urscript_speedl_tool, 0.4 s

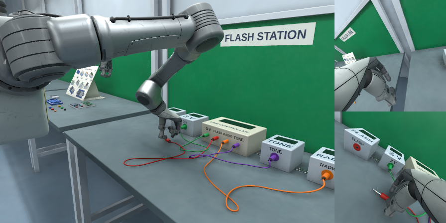R 8 354 921, -3 100 4, 87 0 50, 9, tips 17 33 122, 18 69 123, 7 47 80, -11 44 71. L -307 123 1179, 5 100 -2, -16 -1 -99, 9, tips 17 -33 122, 18 -69 124, 7 -47 80, -11 -43 71. Base. Camera 376, 0 25 97, 100 0 0

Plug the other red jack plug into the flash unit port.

speedl(in_tool([0.001, 0.001, 0.043, 0.00, 0.00, 0.00]), a=5) # right
rq_move(233) # right
set_thumb([0.000, 0.000, 0.000]) # right
set_index([0.000, 0.000, 0.000]) # right
set_middle([0.000, 0.000, 0.000]) # right
set_ring([0.000, 0.000, 0.000]) # right
speedl(in_tool([0.000, 0.000, 0.000, 0.00, 0.00, 0.00]), a=5) # left
rq_move(233) # left
set_thumb([0.000, 0.000, 0.000]) # left
set_index([0.000, 0.000, 0.000]) # left
set_middle([0.000, 0.000, 0.000]) # left
set_ring([0.000, 0.000, 0.000]) # left
set_base([0.000, 0.000, 0.000])
